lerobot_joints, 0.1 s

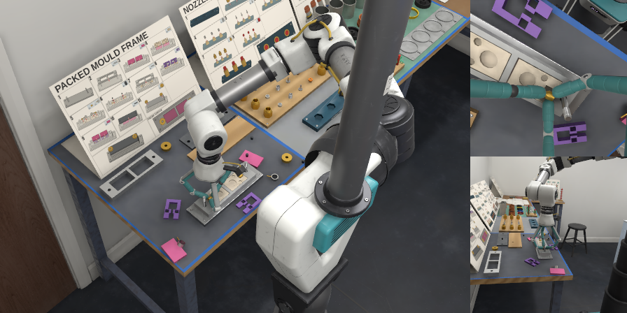R joints 74 42 -107 102 -109 66 156, 412 -129 815, 0 1 -100, 0 100 1, 10, tips 0 -11 167, 10 6 167, -10 6 167. Torso joints 468. Base. Camera -283 518 2182, 43 -46 -78, -73 -69 1
{"j1.pos": 73.8, "j2.pos": 41.6, "j3.pos": -107.2, "j4.pos": 101.8, "j5.pos": -109.2, "j6.pos": 65.7, "j7.pos": 155.9, "grip.pos": 6, "thumb_x.pos": 0.0, "thumb_y.pos": -10.8, "thumb_z.pos": 166.5, "index_x.pos": 9.9, "index_y.pos": 6.3, "index_z.pos": 167.0, "middle_x.pos": -10.4, "middle_y.pos": 5.6, "middle_z.pos": 167.4, "t1.pos": 468.2, "forward.pos": 0.0, "left.pos": 0.0, "turn_left.pos": 0.0}

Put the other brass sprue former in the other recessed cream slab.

{"j1.pos": 74.1, "j2.pos": 40.8, "j3.pos": -107.6, "j4.pos": 101.6, "j5.pos": -109.6, "j6.pos": 66.8, "j7.pos": 155.8, "grip.pos": 0, "thumb_x.pos": 0.0, "thumb_y.pos": -9.8, "thumb_z.pos": 166.5, "index_x.pos": 6.5, "index_y.pos": 5.4, "index_z.pos": 165.2, "middle_x.pos": -6.3, "middle_y.pos": 3.8, "middle_z.pos": 165.5, "t1.pos": 468.2, "forward.pos": 0.0, "left.pos": 0.1, "turn_left.pos": 0.0}
